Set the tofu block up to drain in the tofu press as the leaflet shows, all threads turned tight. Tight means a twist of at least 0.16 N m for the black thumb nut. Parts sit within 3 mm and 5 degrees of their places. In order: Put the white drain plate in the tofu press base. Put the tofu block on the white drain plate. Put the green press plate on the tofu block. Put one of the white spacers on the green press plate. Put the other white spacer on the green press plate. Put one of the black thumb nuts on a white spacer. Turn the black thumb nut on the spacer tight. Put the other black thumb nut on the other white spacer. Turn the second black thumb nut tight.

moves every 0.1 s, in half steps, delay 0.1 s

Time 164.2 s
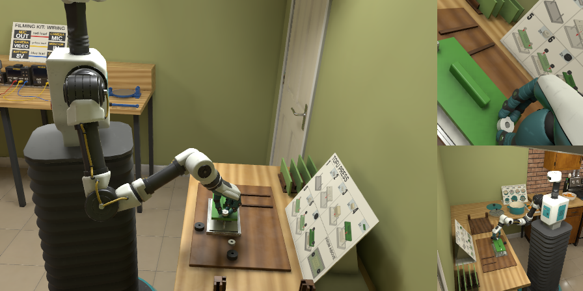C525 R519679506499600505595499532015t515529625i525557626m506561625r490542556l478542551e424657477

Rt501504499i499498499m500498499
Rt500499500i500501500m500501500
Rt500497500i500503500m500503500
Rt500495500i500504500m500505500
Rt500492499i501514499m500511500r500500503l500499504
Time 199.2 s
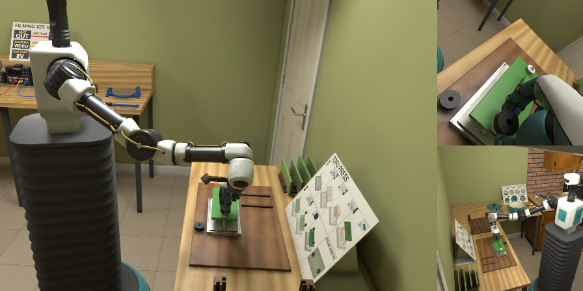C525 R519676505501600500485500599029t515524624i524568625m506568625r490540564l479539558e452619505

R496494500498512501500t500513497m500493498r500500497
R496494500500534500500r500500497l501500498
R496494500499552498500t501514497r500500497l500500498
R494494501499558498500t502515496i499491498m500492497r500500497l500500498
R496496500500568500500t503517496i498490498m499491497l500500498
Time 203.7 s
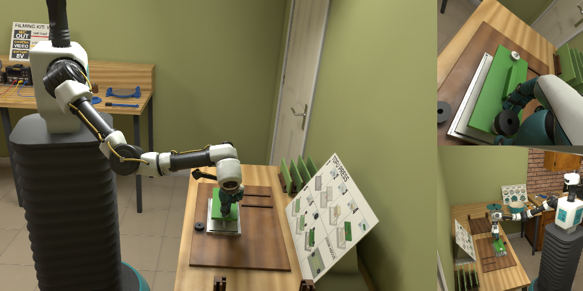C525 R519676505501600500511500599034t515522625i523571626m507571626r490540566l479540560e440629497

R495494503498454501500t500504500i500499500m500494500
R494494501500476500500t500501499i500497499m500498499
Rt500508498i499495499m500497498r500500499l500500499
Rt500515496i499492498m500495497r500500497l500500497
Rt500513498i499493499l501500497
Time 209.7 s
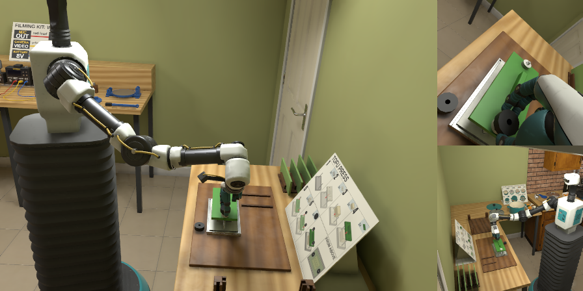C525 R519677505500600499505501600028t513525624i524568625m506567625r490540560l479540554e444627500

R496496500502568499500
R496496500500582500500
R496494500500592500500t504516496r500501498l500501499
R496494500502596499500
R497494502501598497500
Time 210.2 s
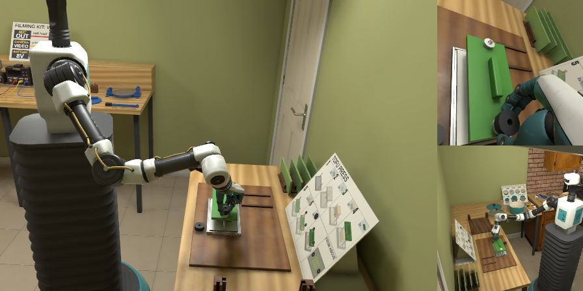C525 R519677505499600499564501577028t513525624i524568625m506568625r490541557l479540552e429636490

R497494502501598497500t505516496r499501499l500501499
R495494503501602497500
R497494502499604498500
R498494504500608500500r500502499
R498494504500612500500
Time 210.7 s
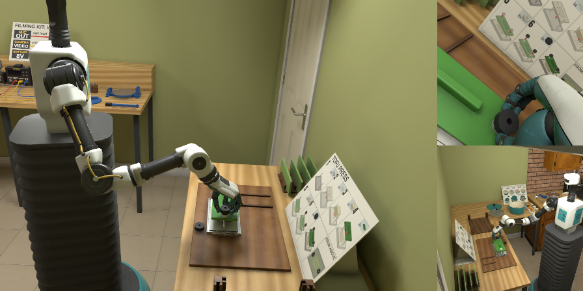C525 R519677505500600501599500489028t515525624i524569625m506568625r490542556l478542551e417649500

R498494504499614498500
R498494504497616499500
R498494504498618501500
R498494504498618501500
R499494503498618501500
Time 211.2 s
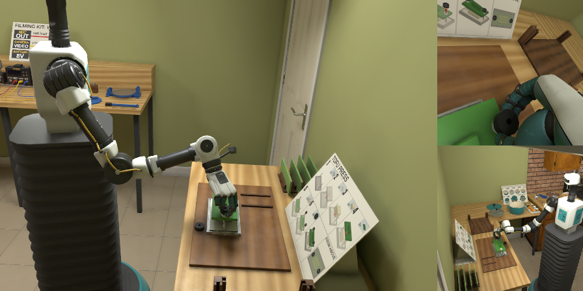C525 R519677505500600501551501414028t515525624i524569625m506567625r490543556l478542551e426651521

R499494503498614501500
R499494503498608501500
R499492503498598501500t503513497i498491498m500494498
R497492502500564500500t501505499i499497499m500498499
R497494502499522498500t500499500i500501500m500501500
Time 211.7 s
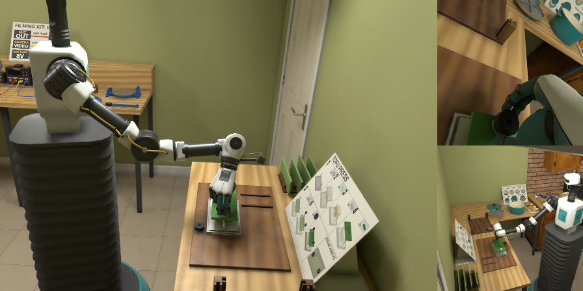C525 R519677505500600500459500409029t515524624i524569625m506568625r490543556l478542551e448631534

R498494501499470498500t500497500i501503500m500503500
R497494502500430500500t501496500i500505500m500505500
R497496502500406500500t501494500i500506500m500507500r500499502l500499501
R497498502498392501500t500496500r500498506l501498505
R498498501498386501500t500498500i500502500m500503500r500498504l500499504
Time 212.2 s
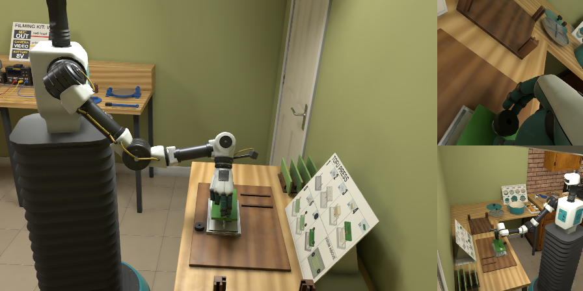C525 R519676505500600500518500402042t515518624i524575625m506575625r490542558l478540553e435645529

R498498501500384500500r500497504l500499503
R497496499500384500500r500498504l500500502
R497496502499384498500
R497496502500384500500l501500502
R498496501502386499500r500501502
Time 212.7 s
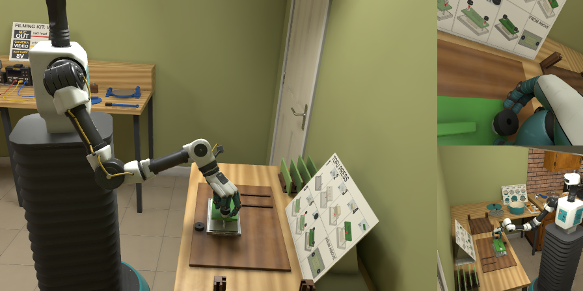C525 R519676505500600499590499456043t515517624i524576625m506576625r490539564l478540557e421652513

R498496501502392499500l500500502
R499498503503396501500
R499496503503400501500
R500496500503402501500l501499501
R500494500503404501500
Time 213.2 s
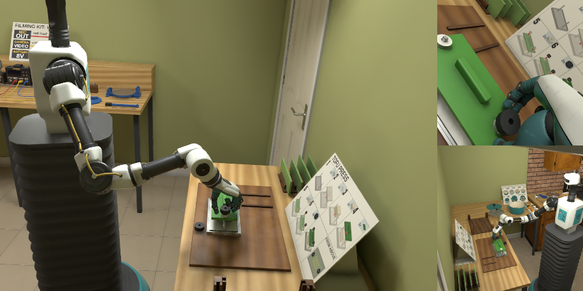C525 R519677505501600499588500548043t515517624i524576625m506576625r490540566l478540559e419643490

R500494500501404502500
R500496500501404502500
R499496503501410502500t500505500i500495500m500495500
R498494504503422501500
R498494504500434500500i500495500m500495500
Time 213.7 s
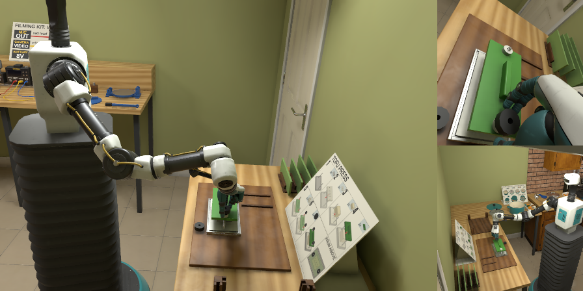C525 R519677505501600499524501597038t515520624i524573625m506574625r490540566l479539560e436632494

R497494502500442500500t500503500i500495500m500495500
R495494503500452500500t500503500i500495500m500495500
R495494503498472501500t500503500i500499500m500495500
R494496501498490501500t500501500i499498500m500499500
Rt500508499i499495499m500498499r500500499l500500499
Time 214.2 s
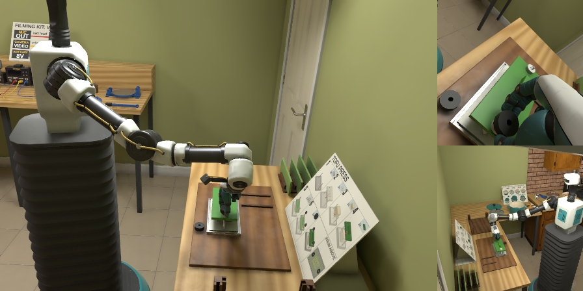C525 R519677505500600500484500599031t516522624i524569626m506568626r490540566l479539560e452619506

Rt500513497i499493498m500496498r500500497l500500497
R496496500t500513497i499493498m500495498l501500497
R496496500499520498500t501515496i499492497m500493497r500500497
R497496502499542498500i499491497r500500497l501501497
R496496500500554500500t501517495i499489497m500491497
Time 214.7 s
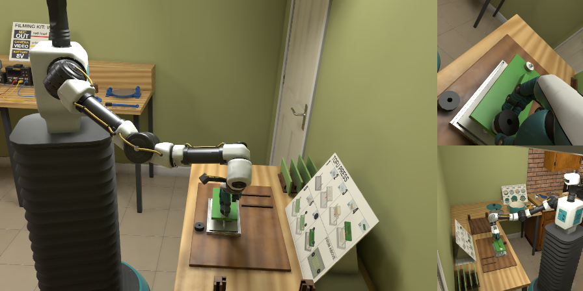C525 R519677505501600499499501600028t515524624i524568625m506568625r490540562l479539556e446625501

R496496500500562500500t502521495i498488498m499489497r500500497l500500498
R496496500500578500500t503522494i498487497m499489496r500500497l500500498
R496496500502592499500m499488496l500500498
R497496502502598499500r500501498l500501498
R497496502501598497500
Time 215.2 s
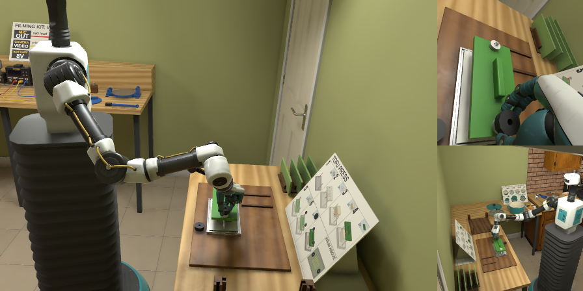C525 R519677505500600500564501577027t514525624i524568626m505568625r491540558l479540552e427637488

R497498502499596498500
R497498502499596498500r499501499l500501499
R497498502500600500500
R497498502500602500500
R497498502499606498500r500502499l500501500
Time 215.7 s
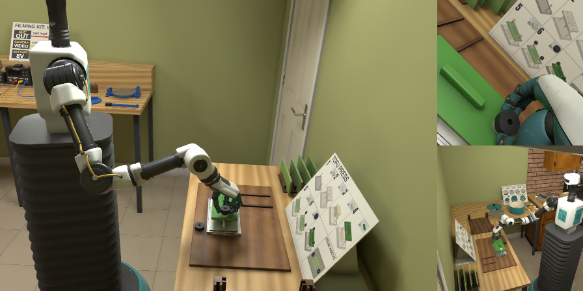C525 R519677505500600500599500510027t515525624i524568626m505568625r490541557l478541551e417645493

R497498502499604498500
R497498502500606500500
R497498502498606501500
R497500502498594501500
R497500502498576501500
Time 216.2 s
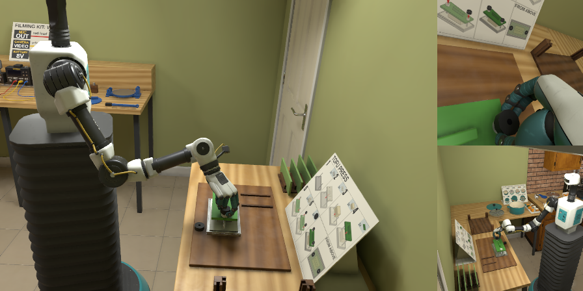C525 R519677505501600501568500427027t515525624i524568626m505567625r490543556l478542551e423652517

R497498502498564501500
R496498500498562501500
R496498500500562500500
R494498501500562500500t507522494
R494498501500562500500
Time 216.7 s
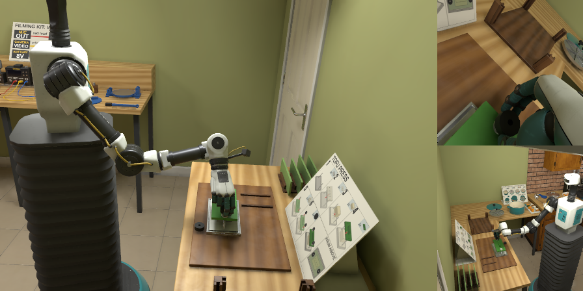C525 R519677505501600500518500402027t510525624i525567625m506568625r490543556l478542551e434646528

R495498503499562503500t510522494
R495498503501562502500
R495498503500562500500t511520495i497490497m500489496
R495496503500546500500t506509499i498496499m500495499
R495494503t500499500i500501500m500501500
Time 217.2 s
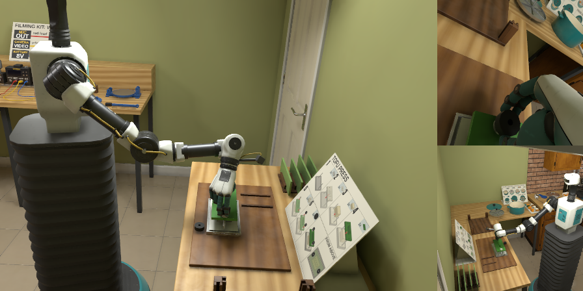C525 R519677505501600499466500406026t509525624i525566625m506568625r490543556l478542551e446635533

Rt501497500i500503500m500502500
Rt501495500i500505500m500504500
R497494502500502500500t503493500i499508500m500507500r500499502l500499501
Rt504495501r500498506l501498505
Rt505498501i499504500r500499505l500499503
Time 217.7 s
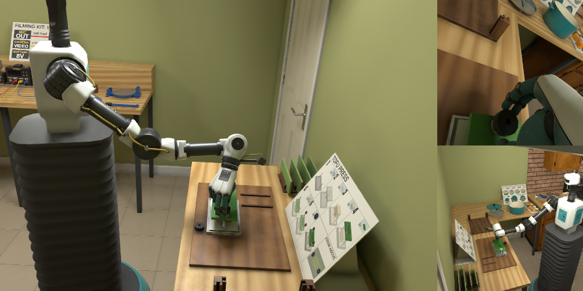C525 R519677505500600499460500408042t511518624i525575625m506575626r490542558l478541553e448632534

Ri499501500r500499503l501498505
Rr500500502l500499504
R498496501r500500502
R498496501t501500500r500500502
Rr500500502l501500501
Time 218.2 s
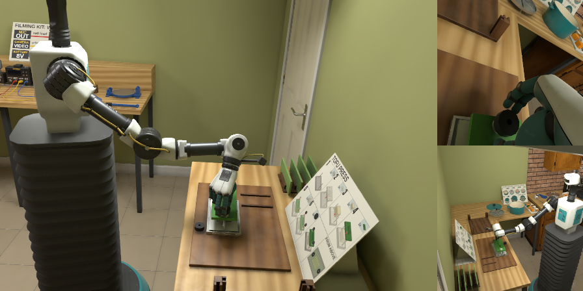C525 R519677505500600500460500408043t514518625i524576625m506576626r490541563l478539558e448632534

Rr500500502
Rr500500502
R498496501
R497490502500498500500r500499501
R489472502500492500500
R478458502500484500500t500499500i500501500m500501500
R460464503500470500500
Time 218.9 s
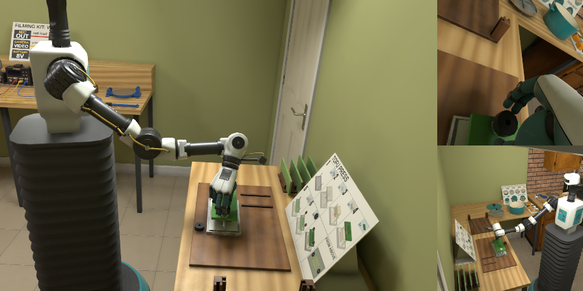C525 R519675505500600500463500407043t515518625i524576625m506576626r490540566l479539559e448632534

R445476506500458500500
R433490506500452500500t500501500i500499500m500499500
R426512505500448500500
R429538503501454502500t500499500i500501500m500501500
R447566505501474502500
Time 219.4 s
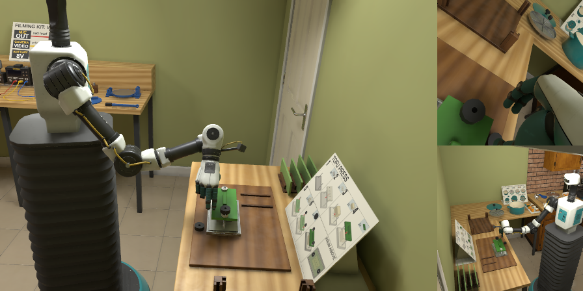C525 R505671506501600500498500400043t515518625i524576625m506576626r490540566l479539559e429649528

R469576503
R486570504
R495548503
R499522503
R498504501
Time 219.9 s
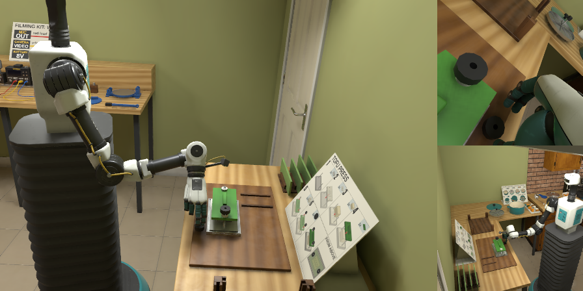C525 R497688506500600500509500400046t515516625i524577625m506578626r490540566l479539559e416656527

hold
hold
R498514501
R498532501497500499500
R498538501
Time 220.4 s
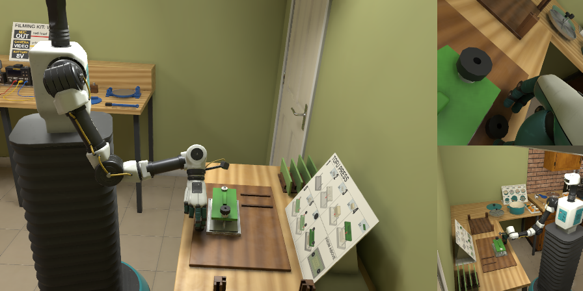C525 R497692506500600500509500400046t515516625i524578625m506578626r490540566l479539559e415657527

R498528501t500506500i500495500m500494500
R498514501500498500500
Rt500506500i500495500m500494500
R498498501t500505500i500495500m500494500
Rt500505500i500495500m500494500
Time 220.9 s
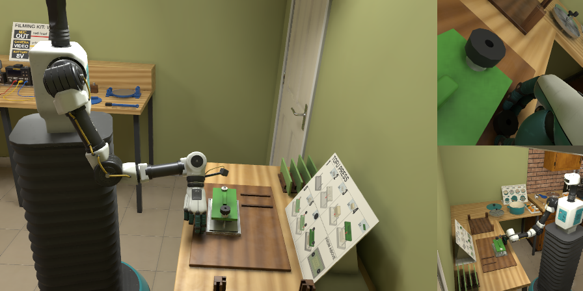C525 R497697506500600500510500401033t515523625i524571625m506570626r490540566l479539559e415657527

Rt500505500i500495500m500494500
Rt500504499i499499500m500498499
Rt501511497i499496499m500496498r500500498l500500499
Rt502518495i499493498m500493497r500500497l500500497
Rt501518495i499492498m500492497r500500497
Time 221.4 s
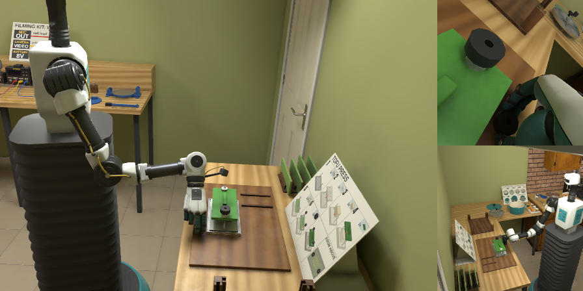C525 R497697506500600500510500401029t515525624i524570626m506568626r490540565l479539559e415657527

Rt501518495i499490497m500490496r500500497l501500497
R498492501i499490498r500500497
R498472501i499491498r500500497l501501498
R499452503500498500500m499491497r500500497l500500498
R499442503500478500500
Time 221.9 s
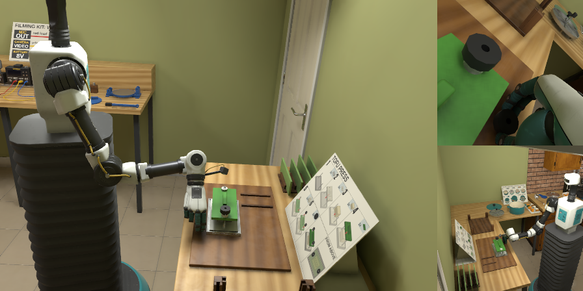C525 R498692506500600500511500401028t515525624i524569625m506568625r491540560l479540554e415657527

R499444503500454500500r500501497l500500498
R498448504500438500500
R499452506500430500500
R502458511500428500500r499501499l500501499
R507460515500428500500
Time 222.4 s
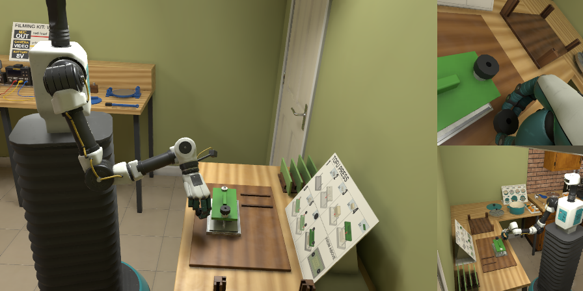C525 R498680507500600500559500419028t515525624i524569625m506568625r490541557l479540552e408659518

R510462520500428500500
R510464524500428500500r500502499l500501499
R512470528500428500500
R514474531502428499500
R516480534502430499500
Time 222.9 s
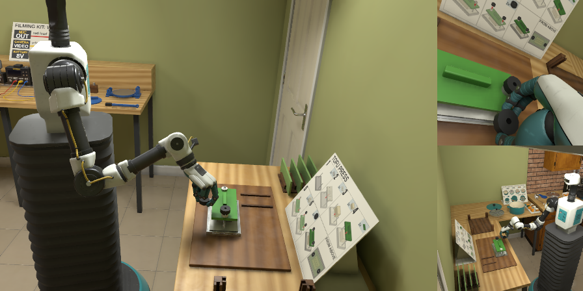C525 R501672512500600499594500466028t515525624i524569625m506568625r490543556l478542551e405657508

R517486536500428500500
R519490538500428500500
R519492538503428501500
R519496538503430501500
R520496537500428500500
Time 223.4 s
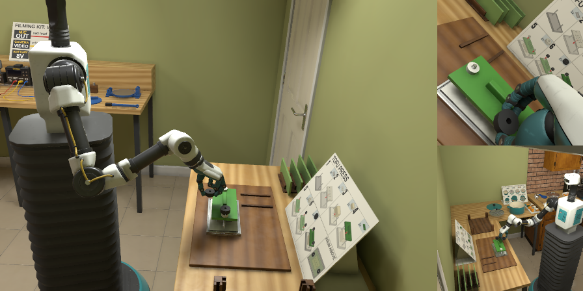C525 R505670521500600499596500529028t515525624i524569625m506568625r490543556l478542551e409651497

R520498537500430500500
R521498539503428501500
R520498540503428501500
R519496538500428500500
R519496538500428500500
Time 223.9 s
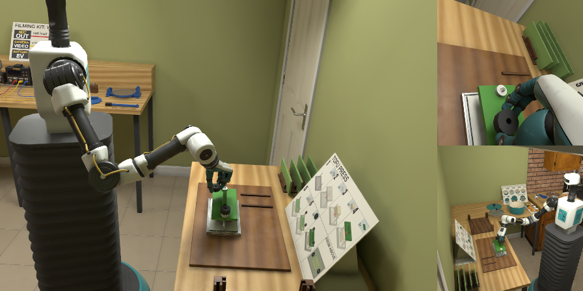C525 R511670531500600500554500584028t515525624i524569625m506568625r490543556l478542551e425645501

R519496538500430500500
R519498538500428500500
R517498536500428500500
R519500538500428500500
R516500537500430500500
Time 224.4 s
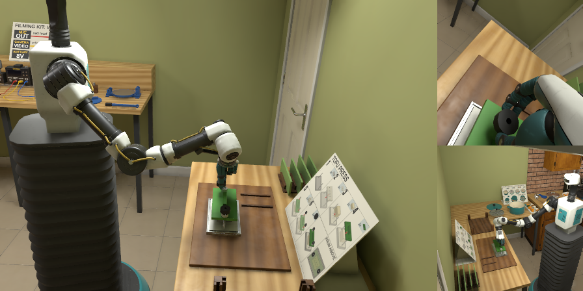C525 R516671540500600500499500600028t515525624i524569625m506568625r490543556l478542551e440638515

R513504532500438500500
R509508523499446498500
R505508516499458498500
R499502510500476500500
hold
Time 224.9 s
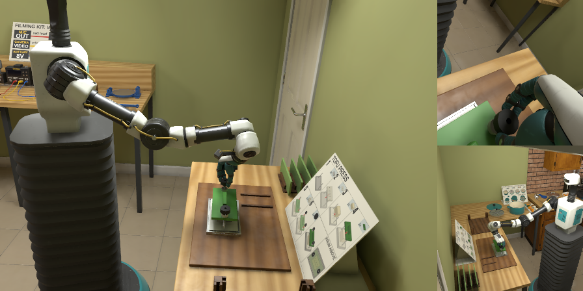C525 R520673547500600501452499588028t515525624i524569625m506568625r490543556l478542551e457619532

hold
R496496500499500498500
hold
R497496502
hold
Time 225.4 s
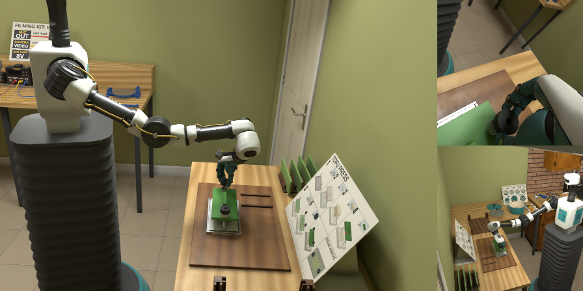C525 R519673546500600500451500587028t515525624i524569625m506568625r490543556l478542551e456619532

R498496501499500503500
R499498498499500506500
R497500499
R496502500499502503500
R496502500
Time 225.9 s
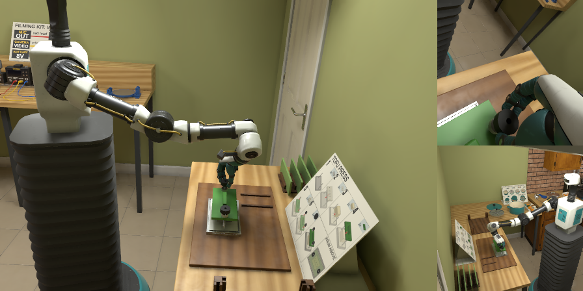C525 R520674546497600500452499587028t515525624i524569625m506568625r490543556l478542551e459614533

R497500502500500500500
R495502503
R494502501
hold
R496498500
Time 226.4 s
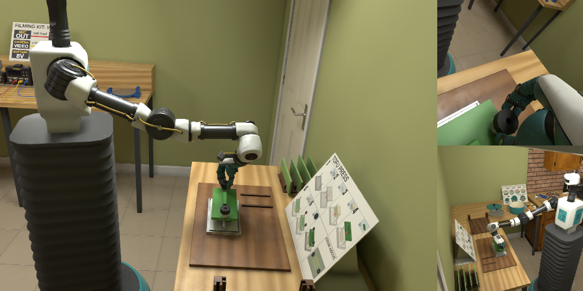C525 R520675546497600500452499588028t515526624i524569625m506568625r490543556l478542551e460612533

hold
Rt501517496i499490498
hold
R496498500499504498500
R496498500499518498500
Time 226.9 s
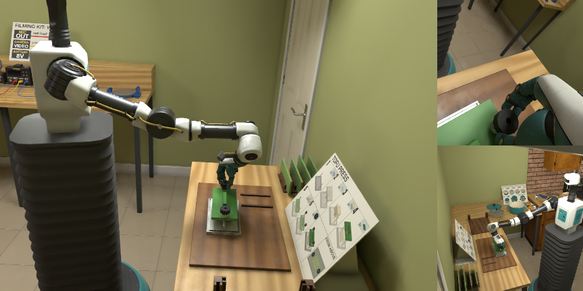C525 R520675546497600500452499588028t515526624i524569626m506568625r490543556l478542551e460611534

R496498500500530500500
R496498500500534500500
R496498500500536500500
R496498500500536500500
R496498500500538500500
